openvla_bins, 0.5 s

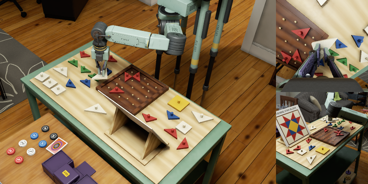R -191 -109 1699, -4 73 68, -99 -9 4, 11. Base. Camera 2038, 3 -72 -69

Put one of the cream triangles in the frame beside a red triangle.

191 123 168 127 136 137 16 128 128 128
